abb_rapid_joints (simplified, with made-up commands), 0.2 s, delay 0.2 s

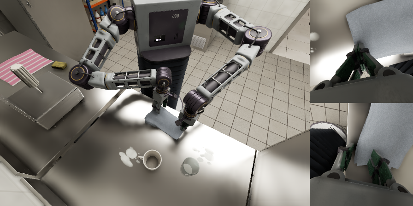R joints 56 44 -71 124 64 -101 36, 423 -118 20, 4 -5 -100, 61 -79 7, 50. L joints 93 16 -106 83 94 -75 18, 576 -22 21, 0 0 -100, -75 -66 0, 0. Torso joints 333. Camera 847 -264 705, -55 15 -82, 24 97 2
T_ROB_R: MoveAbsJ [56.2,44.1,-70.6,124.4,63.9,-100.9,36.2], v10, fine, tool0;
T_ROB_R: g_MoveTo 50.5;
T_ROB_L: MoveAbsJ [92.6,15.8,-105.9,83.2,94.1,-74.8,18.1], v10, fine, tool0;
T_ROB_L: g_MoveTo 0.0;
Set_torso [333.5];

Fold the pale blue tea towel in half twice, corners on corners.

T_ROB_R: MoveAbsJ [56.0,44.7,-70.5,123.7,64.1,-100.4,35.1], v20, fine, tool0;
T_ROB_R: g_MoveTo 27.6;
T_ROB_L: MoveAbsJ [92.5,15.7,-105.9,83.1,94.1,-74.8,18.0], v10, fine, tool0;
